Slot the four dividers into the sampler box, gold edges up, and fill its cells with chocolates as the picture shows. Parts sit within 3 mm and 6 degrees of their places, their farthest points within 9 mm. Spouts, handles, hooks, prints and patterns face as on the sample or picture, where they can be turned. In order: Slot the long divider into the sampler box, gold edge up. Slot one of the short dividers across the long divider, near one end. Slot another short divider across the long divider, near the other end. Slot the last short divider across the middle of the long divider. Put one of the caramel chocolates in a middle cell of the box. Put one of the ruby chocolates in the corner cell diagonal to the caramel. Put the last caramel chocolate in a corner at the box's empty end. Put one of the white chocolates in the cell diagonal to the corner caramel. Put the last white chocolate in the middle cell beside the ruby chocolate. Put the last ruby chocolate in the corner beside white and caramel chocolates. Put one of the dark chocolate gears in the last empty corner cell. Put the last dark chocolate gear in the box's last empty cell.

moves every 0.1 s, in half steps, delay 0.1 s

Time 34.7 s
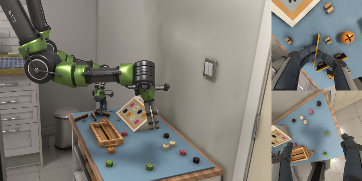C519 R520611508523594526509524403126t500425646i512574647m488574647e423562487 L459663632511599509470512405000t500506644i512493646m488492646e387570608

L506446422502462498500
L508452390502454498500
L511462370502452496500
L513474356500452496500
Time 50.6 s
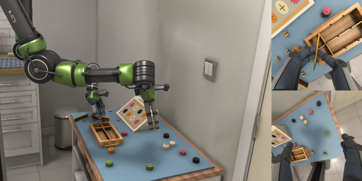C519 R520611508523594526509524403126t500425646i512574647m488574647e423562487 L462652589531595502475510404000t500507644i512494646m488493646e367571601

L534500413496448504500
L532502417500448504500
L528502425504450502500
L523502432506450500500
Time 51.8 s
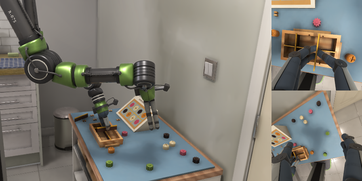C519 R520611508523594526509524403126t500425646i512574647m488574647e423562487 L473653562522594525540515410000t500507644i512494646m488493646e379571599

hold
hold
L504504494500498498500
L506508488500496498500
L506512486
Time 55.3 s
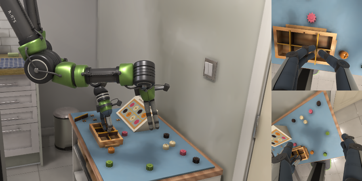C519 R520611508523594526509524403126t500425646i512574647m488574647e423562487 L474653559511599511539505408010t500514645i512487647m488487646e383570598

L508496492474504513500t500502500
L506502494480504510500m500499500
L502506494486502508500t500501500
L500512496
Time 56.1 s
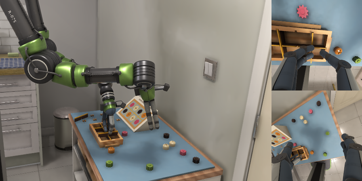C519 R520611508523594526509524403126t500425646i512574647m488574647e423562487 L476655557503600494537493407015t500517645i512485646m488485646e389570597

hold
hold
Li500498501m500499501
hold
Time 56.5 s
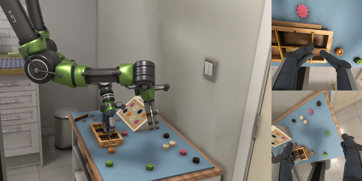C519 R520611508523594526509524403126t500425646i512574647m488574647e423562487 L476656557503600494537493408015t500517645i512485646m488485646e390570597

Li500498501
L498504500i500498501
L498510500
L498518500
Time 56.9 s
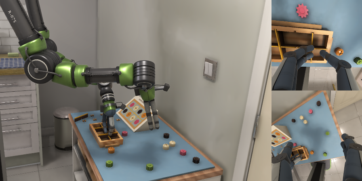C519 R520611508523594526509524403126t500425646i512574647m488574647e423562487 L476656557503600494537493408015t500517645i512484647m488484647e390570597

L498522502m500499500
L498522502
hold
Li500498501
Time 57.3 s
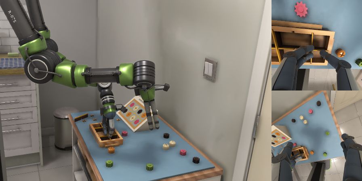C519 R520611508523594526509524403126t500425646i512574647m488574647e423562487 L476659557503600494537493408015t500517645i512485646m488485646e391569597

Li500497501m500498501
hold
hold
L494496504502498500500i500496502m500497502
L488486514504492498500
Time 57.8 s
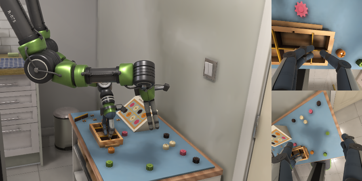C519 R520611508523594526509524403126t500425646i512574647m488574647e423562487 L476659557503600494538493408015t500517645i512485646m488485646e391569597

L469480537512484496500i500496502
L451480565516476494500i500500501m500499500
L430484591520472494500i500502499m500501499
L420488604520472492500
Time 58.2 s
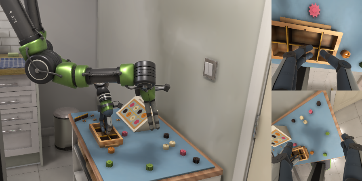C519 R520611508523594526509524403126t500425646i512574647m488574647e423562487 L471657563504600501545499411017t500517645i512482648m488483647e384570599

L416492612520474492500
L416496614520476492500
L416500616518476492500
L416502616518478492500
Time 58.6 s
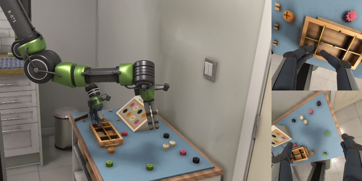C519 R520611508523594526509524403126t500425646i512574647m488574647e423562487 L458655581507599512558505419016t500517645i512484647m488484647e365571603

L414502616518478490500
L416504614518478490500
L416506610518476488500
L422506604518476488500
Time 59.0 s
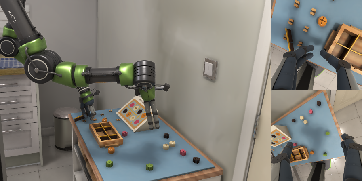C519 R520611508523594526509524403126t500425646i512574647m488574647e423562487 L445656600510597522568509427016t500517645i512484647m488484646e349568602

L430508593518476488500
L442508577516478488500
L457510557514482490500
L471508539512486492500
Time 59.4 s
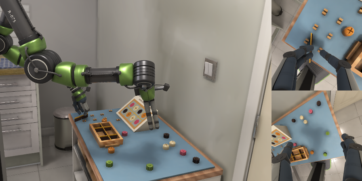C519 R520611508523594526509524403126t500425646i512574647m488574647e423562487 L434657614513594532577511437016t500517645i512484647m488484646e338564596

L482506522
hold
hold
hold
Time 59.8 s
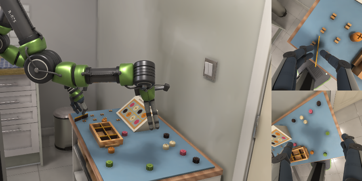C519 R520611508523594526509524403126t500425646i512574647m488574647e423562487 L431658618513592536580511442016t500517645i512484647m488484646e336563594

hold
L498514500
L500530500500498498500
L500538500
L500536500
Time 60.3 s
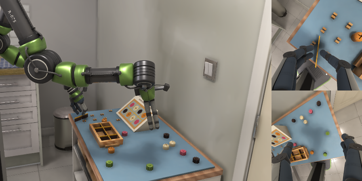C519 R520611508523594526509524403126t500425646i512574647m488574647e423562487 L431660618513592536581511442016t500517645i512484647m488484646e336563594

L498524500
L498514500
hold
Lt500497500i500504500m500504500
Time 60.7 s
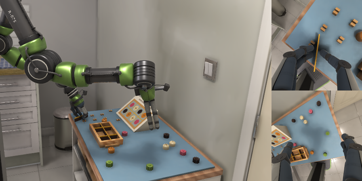C519 R520611508523594526509524403126t500425646i512574647m488574647e423562487 L431665618514592537581511442016t500517645i512484647m488484646e338564595

Lt500496500i500505500m500505500
Lt500496500i500505500m500505500
Lt500496500i500505500m500505500
Lt500496500i500505500m500505500
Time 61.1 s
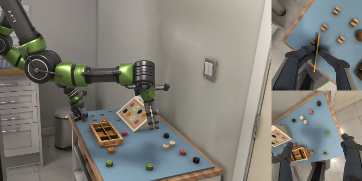C519 R520611508523594526509524403126t500425646i512574647m488574647e423562487 L431665618514592537581511442008t500513645i512488647m488488647e339564595

Lt500496500i500505500m500505500
Lt500496500i500505500m500505500
Lt500496498i500504498m500503498
Lt500486492i500511494m500511494
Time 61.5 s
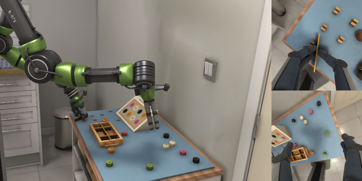C519 R520611508523594526509524403126t500425646i512574647m488574647e423562487 L431665618514592537581511442000t500510646i512492647m488492647e339564595

Lt500477486i500518490m500519490
Lt500475484i500521489m500521489
Lt500476485
Lt500477486
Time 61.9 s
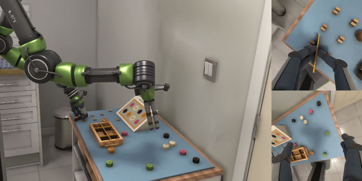C519 R520611508523594526509524403126t500425646i512574647m488574647e423562487 L431665618514592537581511442000t500507643i512494646m488493646e339564595

Li500521489
Lm500521489
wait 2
L500480498500502500500
L504462492500506500500
L521448470500516500500
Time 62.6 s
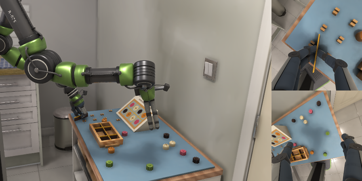C519 R520611508523594526509524403126t500425646i512574647m488574647e423562487 L432663618514592537581511442000t500507643i512494646m488493646e338564595

L539444447500524500500
L558450425502530498500
L572460411502530498500
L578470402502528498500
